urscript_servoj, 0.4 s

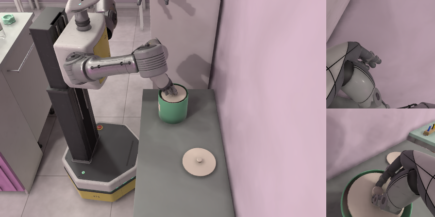R joints 111 46 -97 134 -113 94 -4, 484 -104 165, 38 26 -89, 57 -82 0, 6, tips 16 35 133, 20 67 136, 7 48 68, -11 47 60. L joints 13 133 45 133 -88 31 -32, 371 49 549, 32 -91 -26, -95 -32 -4, 104, tips 9 10 133, 25 -112 135, 6 -113 135, -11 -113 131. Torso joints 639. Camera 571 -1160 1134, -9 69 -72, 99 13 0
servoj([1.9318, 0.7963, -1.6975, 2.3366, -1.9750, 1.6378, -0.0643]) # right
rq_move(239) # right
set_thumb([0.016, 0.035, 0.133]) # right
set_index([0.020, 0.067, 0.136]) # right
set_middle([0.007, 0.048, 0.068]) # right
set_ring([-0.011, 0.047, 0.060]) # right
servoj([0.2233, 2.3300, 0.7792, 2.3128, -1.5283, 0.5357, -0.5547]) # left
rq_move(0) # left
set_thumb([0.009, 0.010, 0.133]) # left
set_index([0.025, -0.112, 0.135]) # left
set_middle([0.006, -0.113, 0.135]) # left
set_ring([-0.011, -0.113, 0.131]) # left
set_torso([0.639])

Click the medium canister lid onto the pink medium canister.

servoj([1.9049, 0.7750, -1.7132, 2.3384, -2.0075, 1.6431, -0.0374]) # right
rq_move(255) # right
set_thumb([0.018, 0.063, 0.122]) # right
set_index([0.022, 0.039, 0.123]) # right
servoj([0.2244, 2.3291, 0.7796, 2.3138, -1.5290, 0.5360, -0.5536]) # left
